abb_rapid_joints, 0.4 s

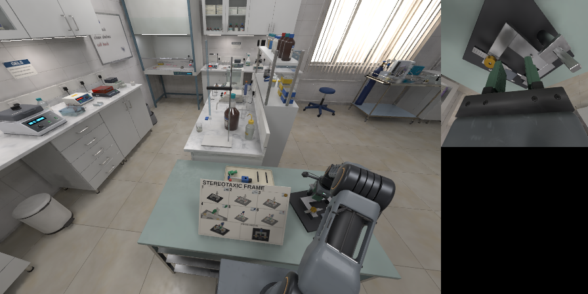R joints 32 53 79 5 45 77, 541 -281 127, 8 2 -100, 92 -38 6, 37. Torso joints 592. Base. Camera 25 177 830, 77 10 -63, 13 -99 0
MoveAbsJ [31.5,53.4,78.7,5.0,44.8,77.2], vmax, fine, tool0;
g_MoveTo 36.9;
Set_torso [591.5];
Set_base [0.0,0.0,0.0];

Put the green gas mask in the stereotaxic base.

MoveAbsJ [22.2,48.2,89.1,9.5,37.0,37.6], vmax, fine, tool0;
